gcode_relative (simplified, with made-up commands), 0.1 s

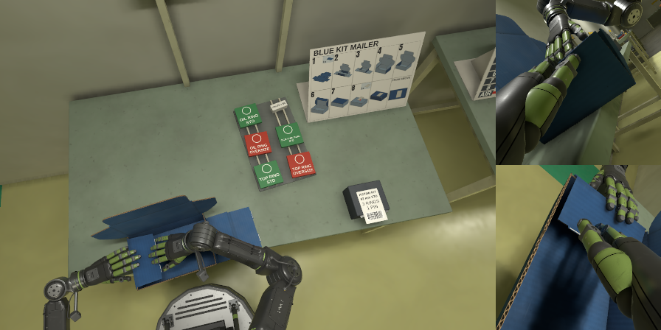R 367 -67 860, 0 -6 -100, 3 100 -6, 30, tips 55 104 74, 27 144 97, 4 154 101, -17 145 98, -40 123 85. L 366 134 799, 14 -69 -71, -10 71 -70, 30, tips 56 -104 75, 27 -145 94, 4 -152 102, -18 -145 96, -40 -123 85. Base. Camera 252 -264 1945, 33 -7 -94, -21 -98 0

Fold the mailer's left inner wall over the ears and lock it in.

T1 G91 G1 X-0.2 Y3.2 Z-6.4 A0.0 B0.0 C0.0 S29.5
T2 G91 G1 X-0.2 Y-0.5 Z0.0 A0.0 B0.0 C0.0 S15.9
